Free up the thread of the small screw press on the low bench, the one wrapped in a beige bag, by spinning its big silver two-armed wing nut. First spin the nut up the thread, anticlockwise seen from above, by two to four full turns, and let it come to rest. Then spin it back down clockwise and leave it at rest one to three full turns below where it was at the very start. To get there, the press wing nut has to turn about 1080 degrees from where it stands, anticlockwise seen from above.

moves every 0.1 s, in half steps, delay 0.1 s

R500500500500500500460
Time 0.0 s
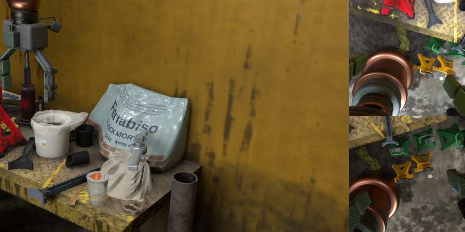C520 R415591514500600500586500449138e396448471 L345578575500600500586500449138e274520630

R519500520503506497460e517514489
R553502552509516492460e543542472
R584502583513526487460e569572453
R599504599516530485460e584596446
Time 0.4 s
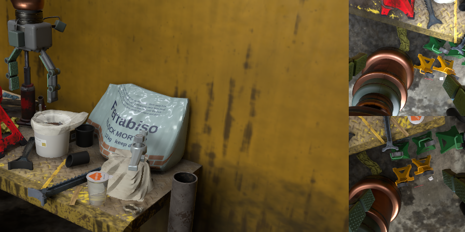C520 R419591519502600502584499445123e399450469 L345578575500600500586500449138e274520630

R607502605517534483460e575592472
R611500606517534480460e558572508
R611500606517534480460e545556537
R611502606517534480460e536546554
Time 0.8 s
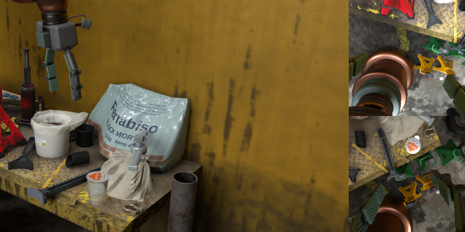C520 R436591535512599509572497431086e411464465 L345578574500600500586500449138e274520630

R610504608519534482460e529540567
R610506608519534482460e524542574
R600506603519532482460e516534582
R590508593517528483460e511532578
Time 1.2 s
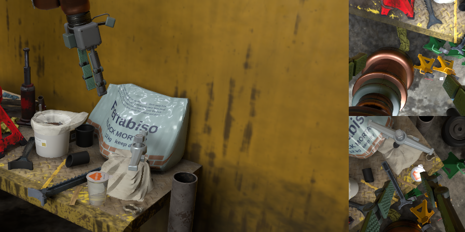C520 R454592552523596513558497418050e416470476 L345578574500600500586500449138e275520629

R565506570513520487460e508526560
R536504543510510493463
R515502521
hold
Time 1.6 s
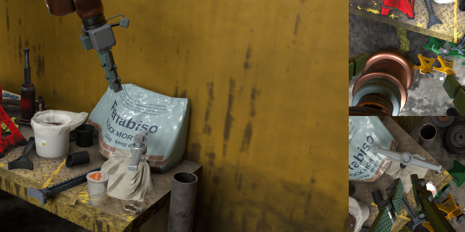C520 R464593562531594516548500412014e417475486 L345578575500600500586500449138e275520629

R500500503501500499500
hold
hold
hold
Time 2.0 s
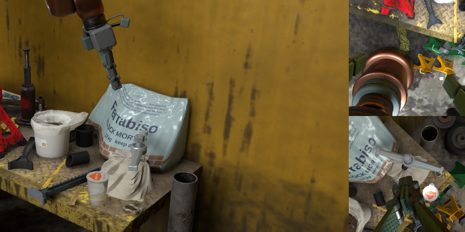C520 R464593563531593517548500412000e418475487 L345578575500600500586500449138e274520630

R499500499 L499498499
R500504500
R500510500e500508503 Le503504503
R500518500e501516504 Le506508506
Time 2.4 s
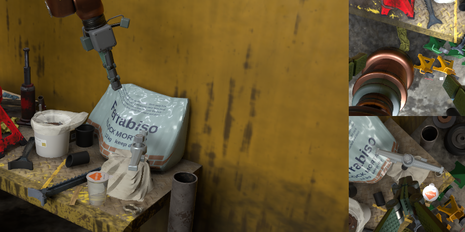C520 R464594563531593517548500412000e418476487 L345578574500600500586500449138e275520630

R500526500e504524501 L500498500e507512507
R500532500e506530500 Le508514509
R500536500e507536499 Le511516509
R499542499e510542499 Le514520512
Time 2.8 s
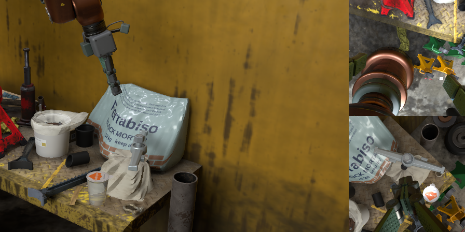C520 R465598563531593517548500412000e418478487 L345578575500600500586500449138e275521630

R500548500e511548497 L499498501e515522513
R500550500e513552496 Le517524514
R500554500e514556495 Le518526513
R500556500e514558497 Le518526513
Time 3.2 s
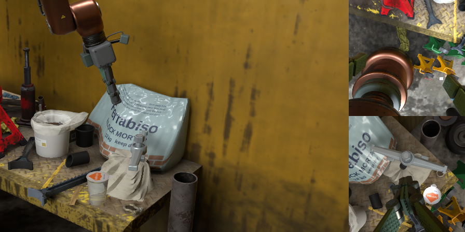C520 R465606563531593517548500412000e420486487 L345578575500600500586500449138e278525632

R497558500499500501500e514558497 L499498499e521524513
R500558500e517562495 Le521526513
R499558499e517562495 Le521524513
R500558500e516562493 Le522524512
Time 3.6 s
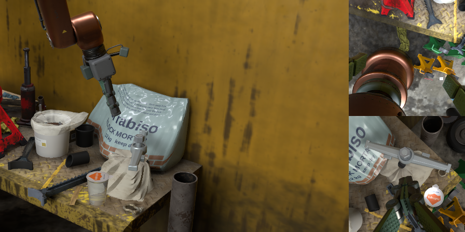C520 R465615563531594517548500412000e422495486 L345577575500600500586500449138e281529635

R500556500e517564489 Le522526512
R499554501e517564489 Le522526512
R500550500e517564483 L500500500e522524512
R499544499e516566479 Le522524512
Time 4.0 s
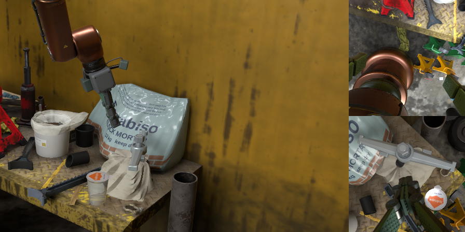C520 R465625563531594517548500412000e425505485 L345577574500600500586500449138e284533637

R499540499e516560479 Le521522510
R500534500501500499500e513552482 L500502500e518520507
R499528501e510540487 Le514514506
R500520500e507532493
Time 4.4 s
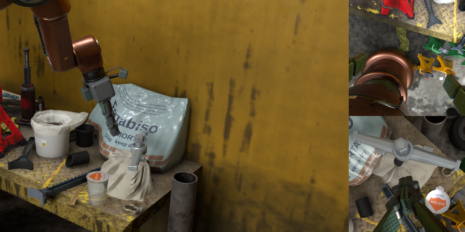C520 R465631563531594517548500412000e427515481 L345577575500600500586500449138e287536638

R497516500e504520496
Re503514497
hold
hold
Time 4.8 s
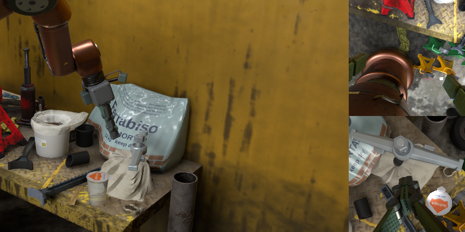C520 R464633563531593517548500412000e428519480 L345577574500600500586500449138e289538639

hold
hold
hold
R514548489
R530590476
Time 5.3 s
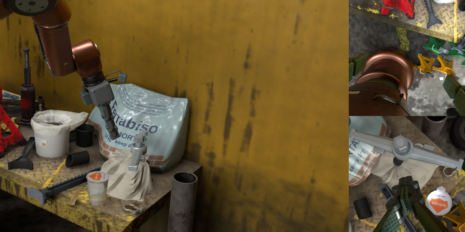C520 R464633563531593517548500412000e428519481 L345578575500600500586500449138e289538639

R552600458
R570576449
R603538448
R632514461
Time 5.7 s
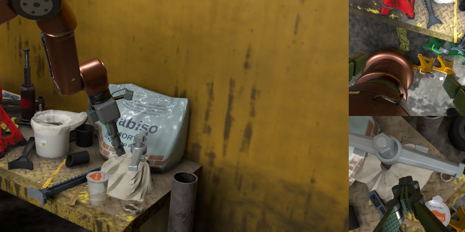C520 R471646558531594517548500412000e430522485 L345578575500600500586500449138e289538639

R653500502500500497500e506518575
R656496549e508538609
R626492607
R574496660
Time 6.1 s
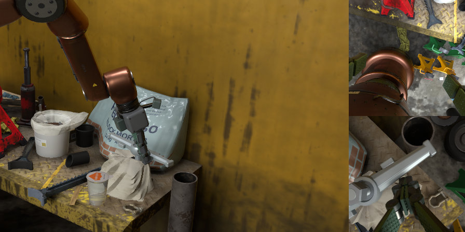C520 R494648556531593517548500412000e431525494 L345578575500600500586500449138e289538639

R496500688e484556644
R416502684500500500500e481532602
R354502633e485494542
R315498559e493460487
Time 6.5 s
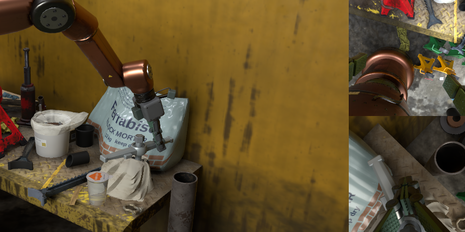C520 R499648581531594517548500412000e429534515 L345578575500600500586500449138e289538639

R315496476e504446427 Le497496500
R343496393e515450366
R399500339
R479502309
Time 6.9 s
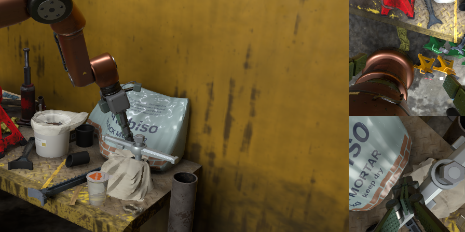C520 R472647584533593516548498412000e429527508 L345578575500600500586500449138e288538639

R558502324
R632504366
R675504433
R681498514e503508606
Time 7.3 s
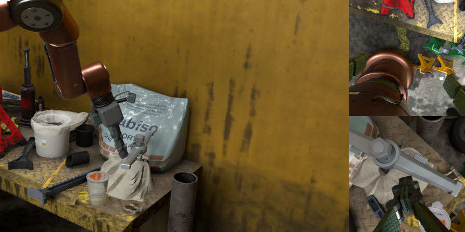C520 R475647557532593517548500412000e432528481 L345578574500600500586500449138e288538639

R657492587 L499500501
R598490656500500497500
R527496691e483552678
R438500691e472524638
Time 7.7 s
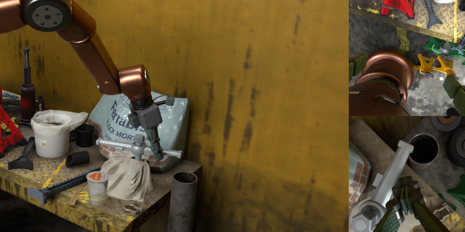C520 R502647564531594517548500412000e432531500 L345578575500600500586500449138e289538639

R369500655e476496582
R323500579e484458512 L499500499
R309498501e497444450 Le501504501
R336498411e513450381
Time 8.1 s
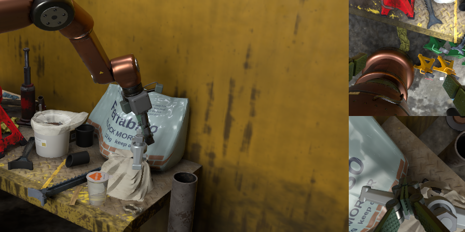C520 R487647589532593516548499412000e428532517 L345578575500600500586500449138e288538639

R378500348e524476321
R458498313
R536502312
R617504356
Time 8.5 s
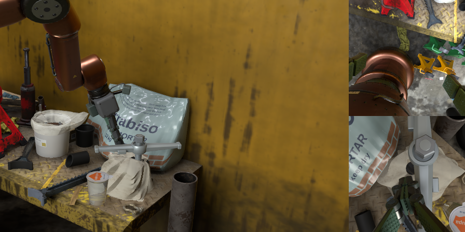C520 R468646567533593517548499412000e432527486 L345578574500600500586500449138e289538639

R670504414
R682498499e503502586
R669494571e503516658
R612492639 L499500501
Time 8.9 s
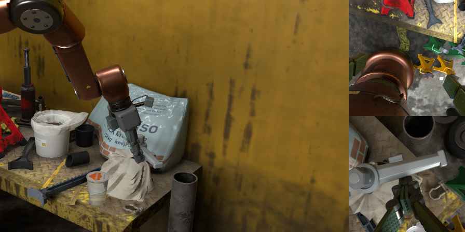C520 R489647554531594517548500412000e432528484 L345578574500600500586500449138e289538639

R547496686
R459498693
R383500669e470498604
R330500598e481466532
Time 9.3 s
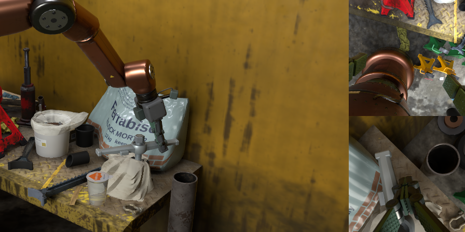C520 R502646578531594517548500412000e431534511 L345578575500600500586500449138e289538639

R306498521e493446465 Le499498499
R326498432e510450398
R364500362e522468333
R438500324e526500300
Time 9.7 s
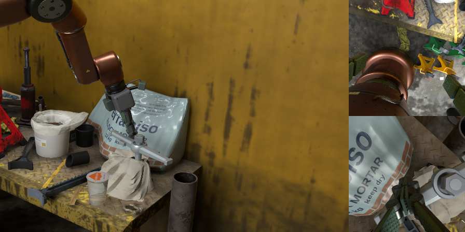C520 R475646586533593516548498412000e428527511 L345578575500600500586500449138e288538639

R520500316 L500498497
R542504371
R512506446
R479502507
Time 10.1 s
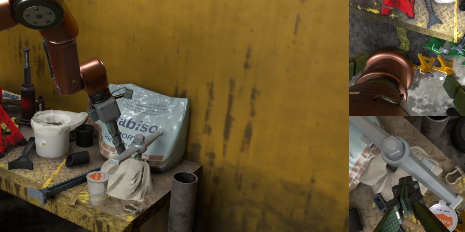C520 R472646559532593517548500412000e432528480 L345578575500600500586500449138e288538639

R473498521
hold
hold
hold
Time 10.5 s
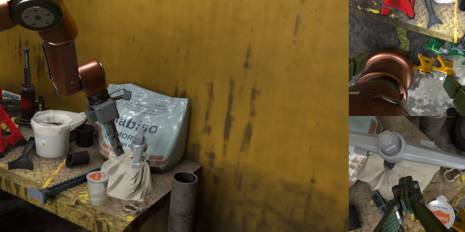C520 R469646561532593517548499412000e432527483 L345578575500600500586500449138e288538639

hold
R500500500
hold
R496498507
R487498518
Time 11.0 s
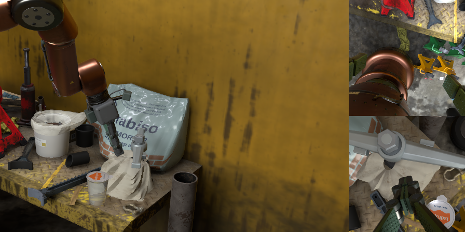C520 R468646561532593517548499412000e432527483 L345578575500600500586500449138e289538639

R482498536
R479498553
R486498569
R493498579
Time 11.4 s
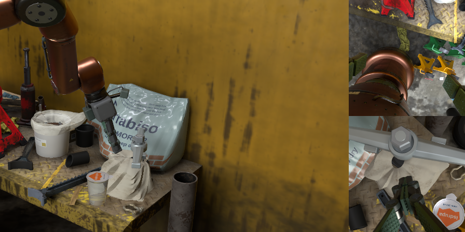C520 R466646567532593517548499412000e431526488 L345578575500600500586500449138e288538639

R507500582
R520498581
R536498574
R547498566
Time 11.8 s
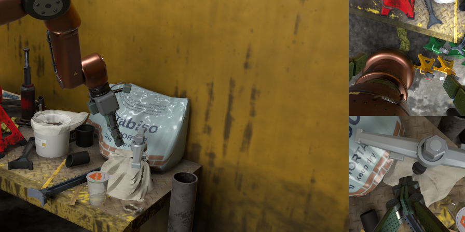C520 R468646580532593517548499412000e429524503 L345578575500600500586500449138e289538639

R570498561
R600498554
R631498526
R654498487
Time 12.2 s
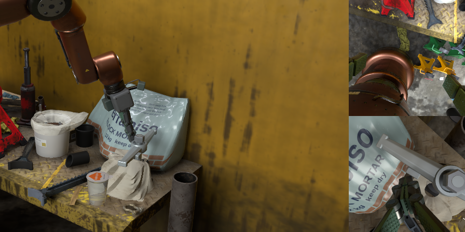C520 R480646589531594516548499412000e427527515 L345578575500600500586500449138e289538639

R648498429
R621498372
R565498334e529492369
R500498316e520468328 Le500498500
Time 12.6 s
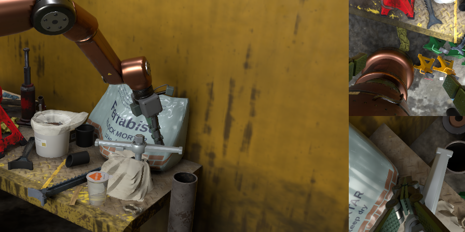C520 R503646575531593517548500412000e432534508 L345578575500600500586500449138e288538639

R426500340e509466311
R365504380e499484312
R327506445e494498358
R315504513e495500435
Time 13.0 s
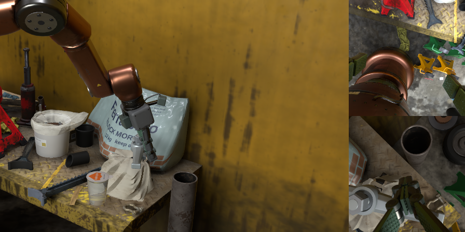C520 R491646553532593516548499412000e433530485 L345578575500600500586500449138e288537639

R336500581e500490531
R375500635
R438500666
R501500680
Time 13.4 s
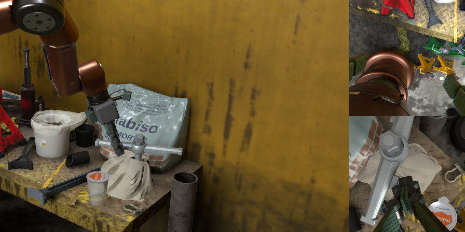C520 R467647566533593517548499412000e432529483 L345578575500600500586500449138e288537639

R570500658
R627498622e481538641
R659498561 Le503508500
R674498493
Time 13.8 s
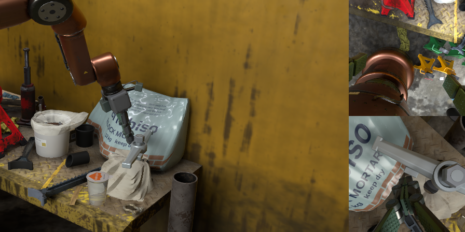C520 R479647589531594516548499412000e429529511 L345578575500600500586500449138e288537639

R654500420
R621498363e522510420
R559496328e520472380
R494498313
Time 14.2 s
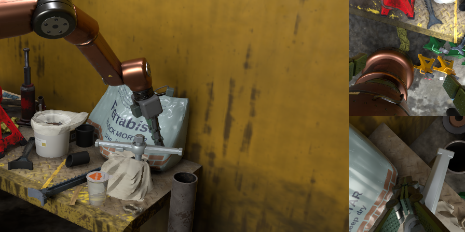C520 R503647574531593517548500412000e432535507 L345578575500600500586500449138e289538639

R421502340
R360506382
R324508451
R314504518e497502442
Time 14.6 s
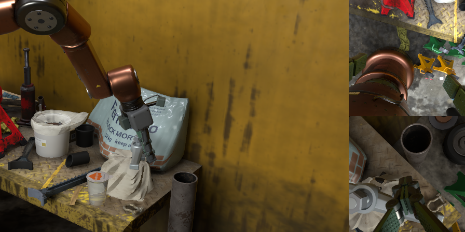C520 R490647553532593517548499412000e433530486 L345578575500600500586500449138e289538639

R340500585
R380498638
R445500667
R510500680e480492692
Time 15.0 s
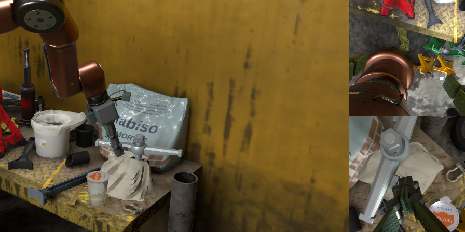C520 R467648566533593517548499412000e432528484 L345578575500600500586500449138e289538639

R577500654e475514669
R631500618e481542633
R660498553
R673498486
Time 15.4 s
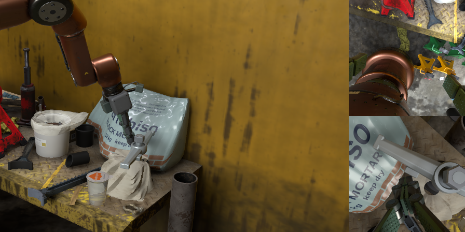C520 R479648589532594516548499412000e429529513 L345578575500600500586500449138e289538639

R647498416
R606498359
R560498361
R526498403
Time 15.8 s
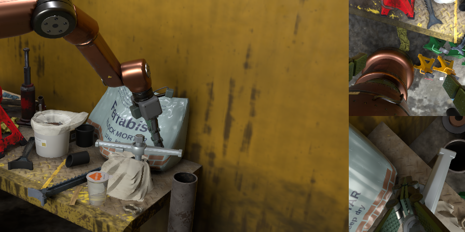C520 R501648577531594517548500412000e431536512 L345578575500600500586500449138e289538639

hold
R500500486
hold
hold
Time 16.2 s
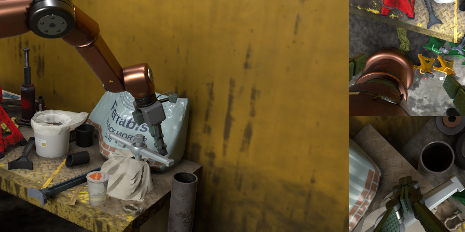C520 R503648569532593517548500412000e433535503 L345578575500600500586500449138e289538639

R500500497
hold
R495500486
R474498439e498470446 Le499500501
R442498394e496456392
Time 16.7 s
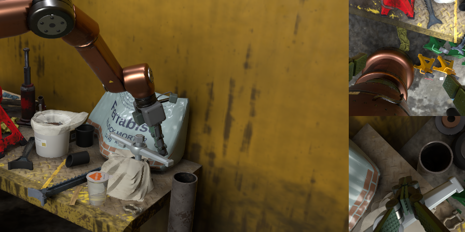C520 R503648569532593517548499412000e433535502 L345578575500600500586500449138e289538639

R390500389
R344504425
R319506494
R325502561
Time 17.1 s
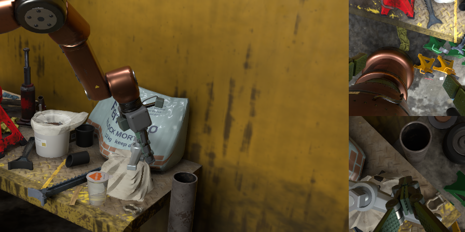C520 R486648552532593516548499412000e432529479 L345578574500600500586500449138e289538639

R367498621
R417498658e490482657
R486500675e484498679
R548502668e477516672 Le500500500
